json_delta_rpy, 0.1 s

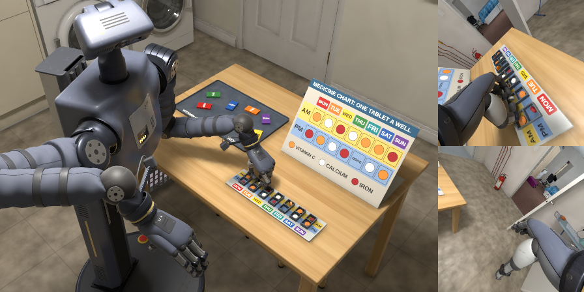R 383 -379 390, 0 0 -100, 100 0 0, 96, tips 15 -12 123, 21 106 124, 4 106 125, -13 107 122, -28 104 102. L 413 229 20, 0 0 -100, -87 50 0, 11, tips 18 -28 106, 17 -66 108, 6 -43 74, -10 -40 66, -21 -39 59. Base. Camera 661 -912 1236, -24 70 -67, 95 33 0

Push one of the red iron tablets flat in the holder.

{"left": {"position": {"x": -1.0, "y": 1.7, "z": 8.3}, "grip": 0.11}}
